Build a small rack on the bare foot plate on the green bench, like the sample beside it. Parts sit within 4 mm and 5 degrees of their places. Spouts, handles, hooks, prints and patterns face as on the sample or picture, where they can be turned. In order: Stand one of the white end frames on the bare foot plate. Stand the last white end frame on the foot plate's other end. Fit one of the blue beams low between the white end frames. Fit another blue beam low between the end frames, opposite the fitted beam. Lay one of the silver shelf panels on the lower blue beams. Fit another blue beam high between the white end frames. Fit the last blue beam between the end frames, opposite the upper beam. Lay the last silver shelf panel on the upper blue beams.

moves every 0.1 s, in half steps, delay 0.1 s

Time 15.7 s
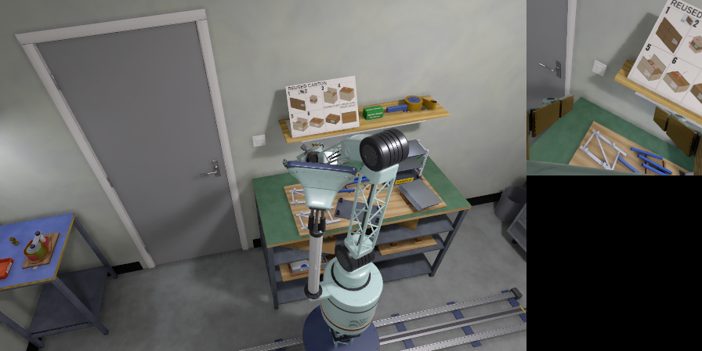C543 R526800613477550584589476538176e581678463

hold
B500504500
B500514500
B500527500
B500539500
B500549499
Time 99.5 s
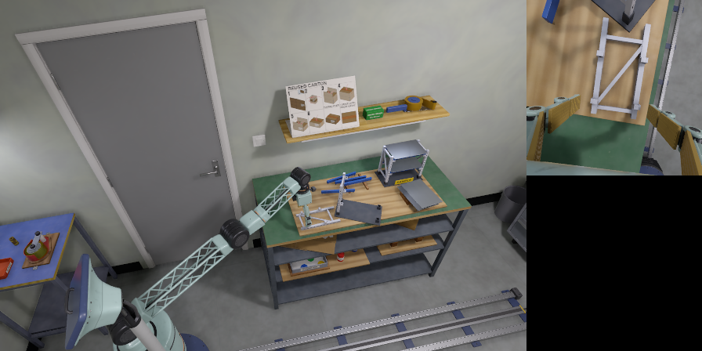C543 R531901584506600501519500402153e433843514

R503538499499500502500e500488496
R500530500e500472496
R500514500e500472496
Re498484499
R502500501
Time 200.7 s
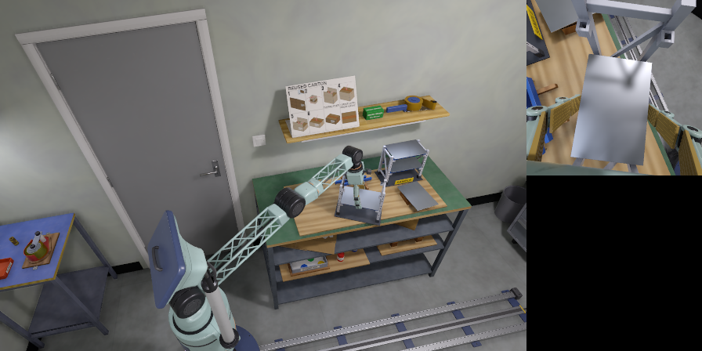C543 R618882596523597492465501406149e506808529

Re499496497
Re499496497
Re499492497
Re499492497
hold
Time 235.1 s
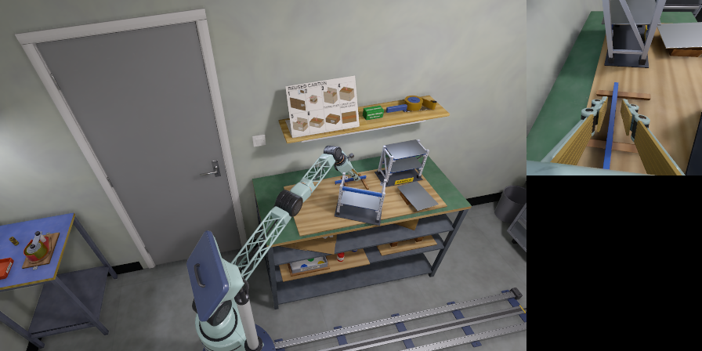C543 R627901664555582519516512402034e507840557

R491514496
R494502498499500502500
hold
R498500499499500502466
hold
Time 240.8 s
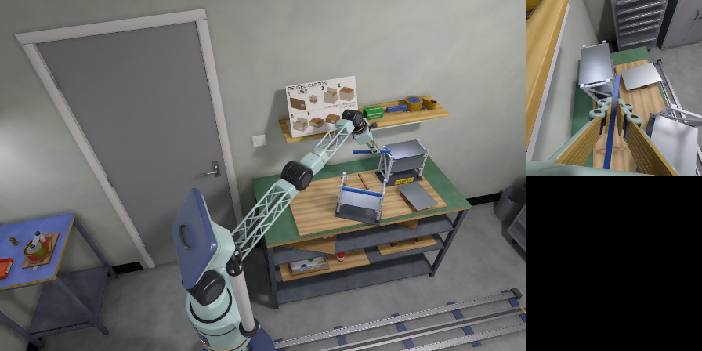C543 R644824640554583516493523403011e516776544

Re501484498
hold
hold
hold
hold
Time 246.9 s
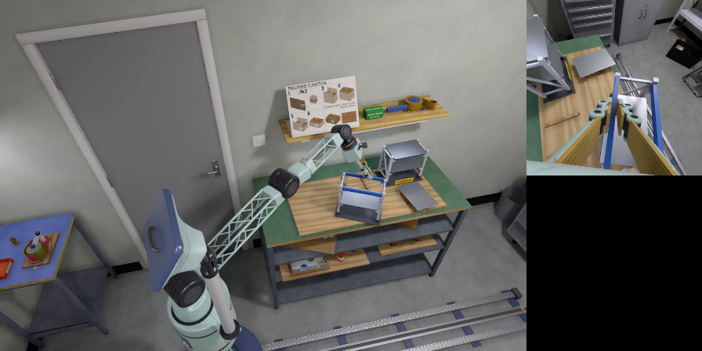C543 R628846608551584482466501406011e500785541

hold
hold
hold
hold
R500500500
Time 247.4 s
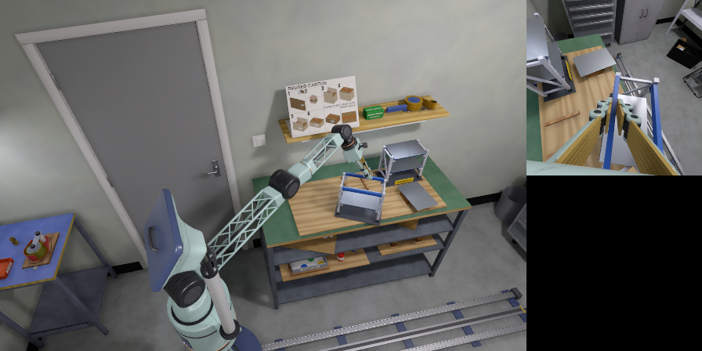C543 R628846608551584482466500406011e501787541

hold
R500502500
hold
hold
hold
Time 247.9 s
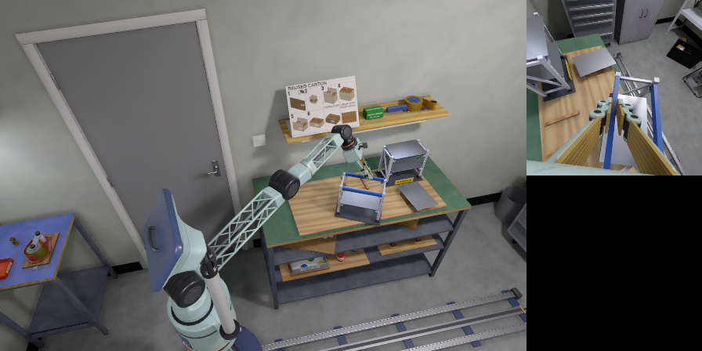C543 R628846608551584482466500406011e501788541

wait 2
R498502499
R500506500e497486497
R500506500e498498499
R502510501e498506499
R500508500e499510497
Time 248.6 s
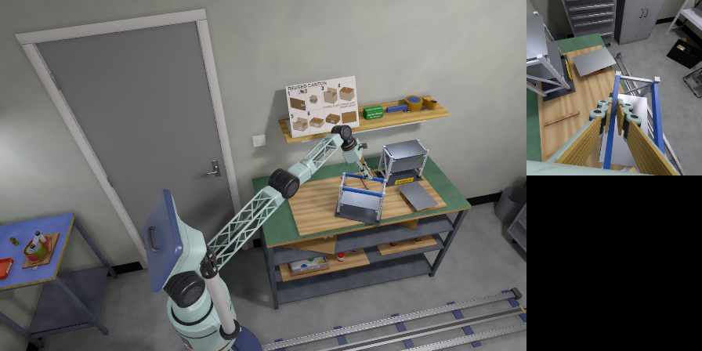C543 R628848608551584482466500406011e501786541

R500508500e498508499
R500508500e498508499
R500506500e498508499
R500506500e498506499
R500506500e496506499
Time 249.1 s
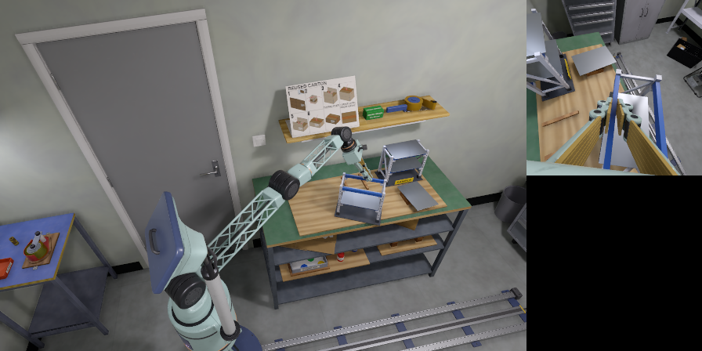C543 R628850608551584482466500406011e501789541

hold
hold
R500500500
hold
hold
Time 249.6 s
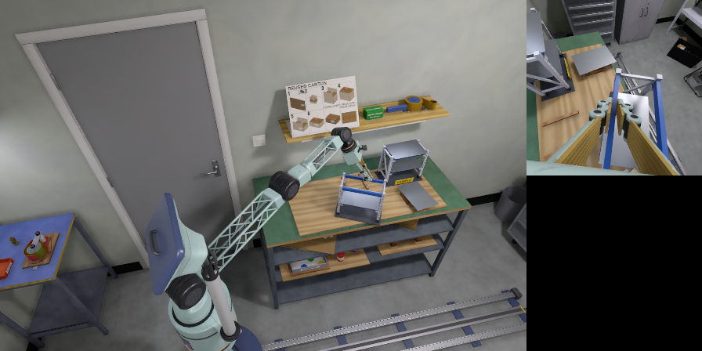C543 R628851608551584482466500406011e501791541

hold
hold
R500500500500500500520
hold
hold
hold
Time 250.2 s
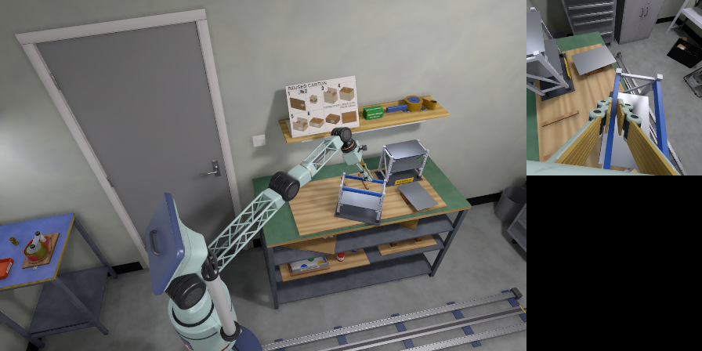C543 R628851608551584482466500406016e501791541

hold
hold
R500488500501500498500
R500464500
R498436499501496498500
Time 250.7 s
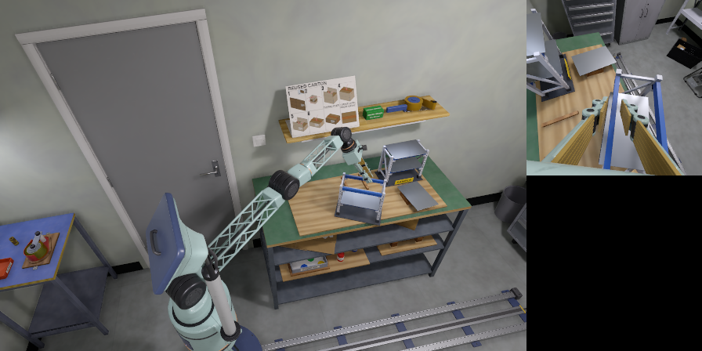C543 R628847607552584482466501406031e500788541

R503428503499492497500
R505432504498484499540
R513472511498472506540
R520496510496466509540
R520498510498462510540
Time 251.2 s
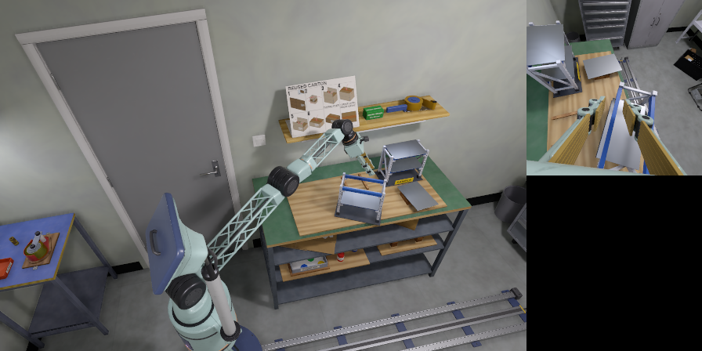C543 R630835609553584489482498402051e500780539

R519504511499462508540
R512494507499462508540
R511498511501462509540
R515504506501462509540
R511498500502462507540
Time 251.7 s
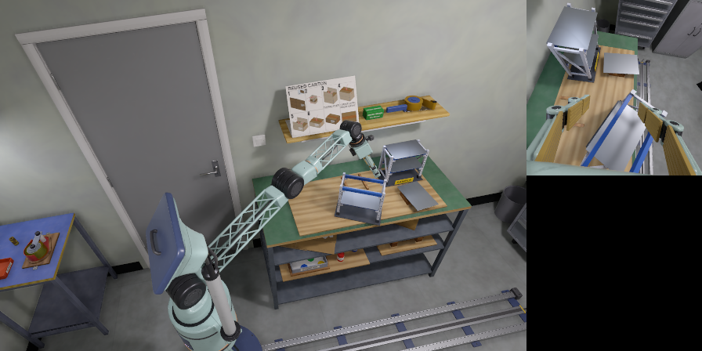C543 R634835611547588504517495402123e504777533

R509502504502462507539
R506500500502462507500
R506500500504462506500
R503504499504464506500
R500500496502464505500
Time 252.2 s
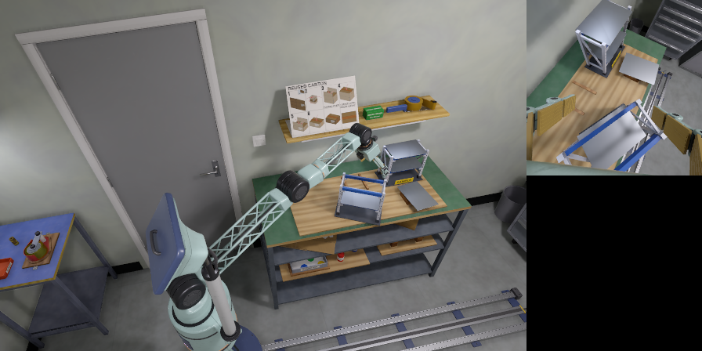C543 R635835612537591520551497414169e510776525

R499504497503470503500
R499506497503478503500
R497496497504488501500
R500502500502496501500
hold
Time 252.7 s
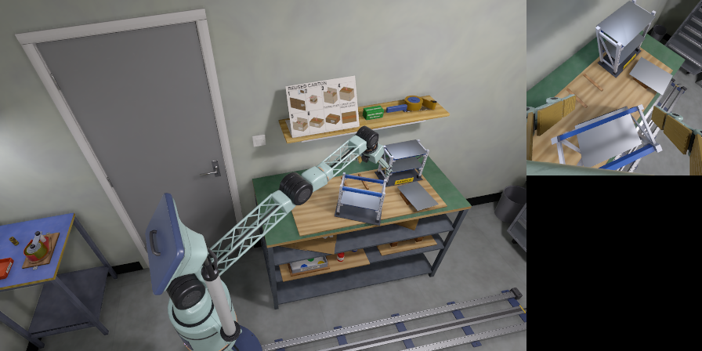C543 R635836611530591528568500427169e513775520

R500500500500500500500
hold
hold
B497501500
B492505500
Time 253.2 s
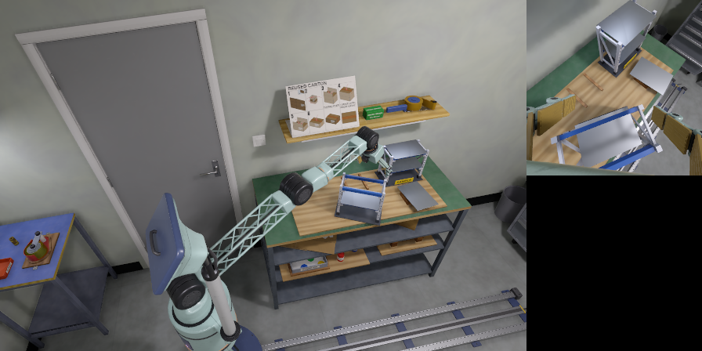C543 R635836611530591528568500427169e513775520

B484511500
B475516500
B467522500
B461526500
B455530500
